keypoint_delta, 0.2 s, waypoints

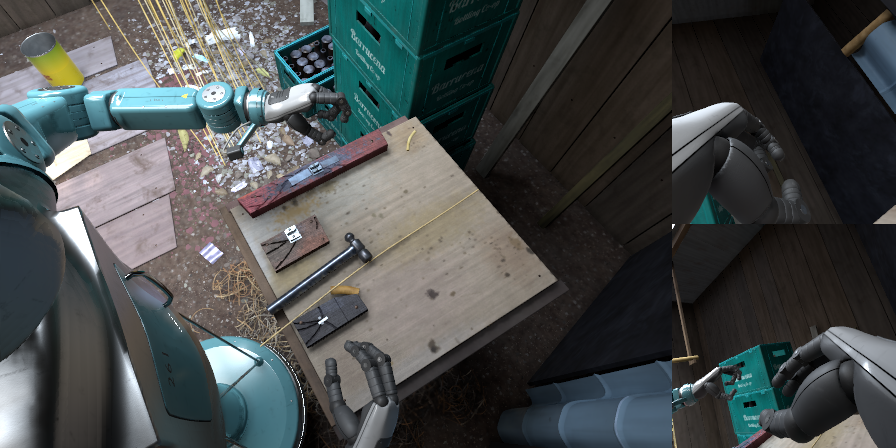R -9 587 82, -41 20 89, 72 -54 45, 26, tips 15 26 124, 21 66 125, 4 67 125. L -6 575 467, 82 53 -20, -56 82 -14, 15, tips 17 -26 106, 17 -67 108, 6 -44 74. Camera 785, -3 90 44, 100 3 0

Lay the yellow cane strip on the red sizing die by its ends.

R481505501502520491485517492t500501500i500501500m500501500 L551504481492512519490521507t501498499i501504499m500500498
